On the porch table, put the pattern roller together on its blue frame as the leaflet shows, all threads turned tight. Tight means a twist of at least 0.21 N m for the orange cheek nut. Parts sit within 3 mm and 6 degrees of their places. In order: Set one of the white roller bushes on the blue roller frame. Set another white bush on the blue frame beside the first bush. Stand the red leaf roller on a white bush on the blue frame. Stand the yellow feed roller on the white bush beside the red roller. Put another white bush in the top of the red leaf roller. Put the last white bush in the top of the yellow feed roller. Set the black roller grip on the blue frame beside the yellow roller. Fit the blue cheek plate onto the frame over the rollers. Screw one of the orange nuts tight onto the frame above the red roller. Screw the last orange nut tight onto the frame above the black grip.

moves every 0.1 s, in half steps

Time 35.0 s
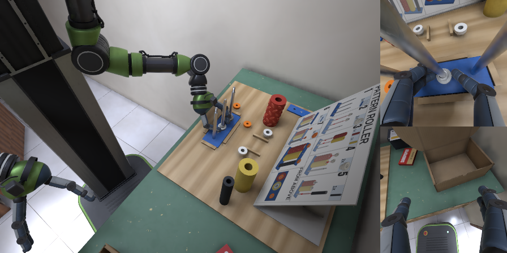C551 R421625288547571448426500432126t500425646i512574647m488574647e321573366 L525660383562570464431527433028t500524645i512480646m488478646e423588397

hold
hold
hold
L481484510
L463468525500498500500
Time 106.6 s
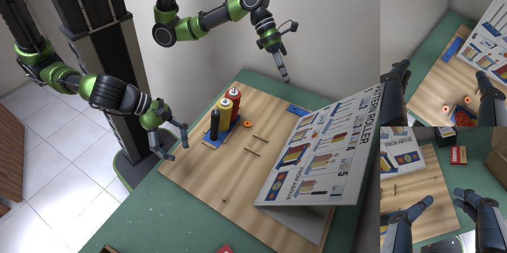C551 R486627334548571448426500433038t500472645i512527646m488527647e377602401 L578617413557582492486500401126t500575646i512426647m488426647e475606461

hold
L510512501503506506500t500492500i500509500m500508500
L524528499506512513500t500488500i500512500m500512500
L540546495509518521500i500511499m500511499
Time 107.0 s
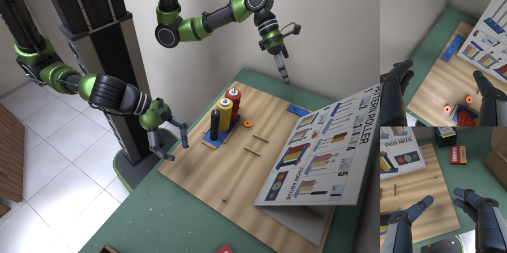C551 R486627334548571448426500433038t500472645i512527646m488527647e377602401 L581620413553584492482501402113t500566646i512436647m488436647e478606460

L551558491509524527500t500490499i500510499m500510499
L559566490512528531500t500490499i500511499m500511499
L561570490514528532500t500489500i500512500m500512500
L562570492514528532500t500489500i500513500m500513500
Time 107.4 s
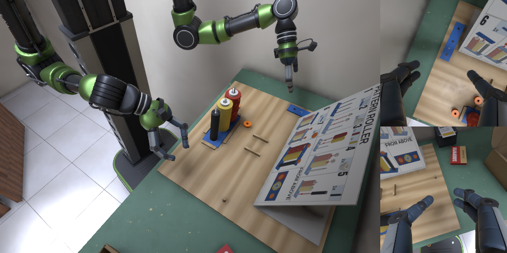C551 R486627334548571448426500433038t500472645i512527646m488527647e377602401 L591632411535593492466504406088t500554646i512449646m488449646e495606455

L562570492514530532500t500488498i500513495m500513495
L561570490512530533500t500489494i500512491m500512491
L561570490512530533500t500488488i500513485m500513485
L557566491512528531500t500489491i500503498m500503498
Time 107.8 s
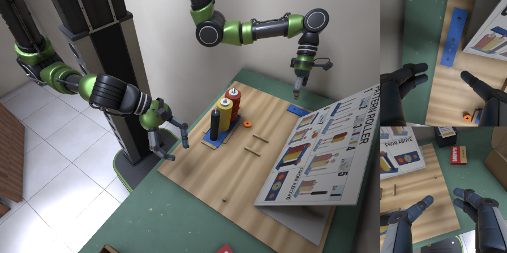C551 R486627334548571448426500433038t500472645i512527646m488527647e377602401 L601645409515599495449503414056t500539638i512466635m488466635e516600450

L553562491512526529500t500488497i500506499m500506499
L543550492509522523500t500496494i500502496m500502496
L531538494508516517500t500495498i500506496m500506496
L516522496505510509500t500503496i500499496m500499496
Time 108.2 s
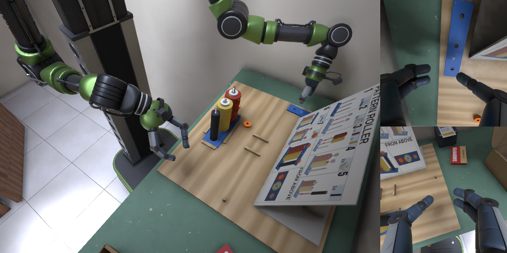C551 R486627334548571448426500433038t500472645i512527646m488527647e377602401 L609654408501600499438500421044t500531633i512470633m488470633e534590445

Lt500498498i500501499m500501499
L498500500t500490495i500507497m500507497
Lt500499499i500500499m500500499
Lt500504499i500498499m500498499
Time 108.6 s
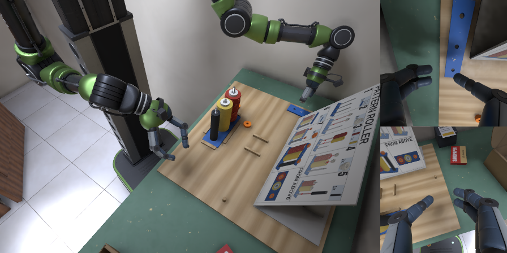C551 R486627334548571448426500433038t500472645i512527646m488527647e377602401 L609655408500600500438500422038t500527630i512472631m488472631e537588444

hold
hold
hold
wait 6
L488516487
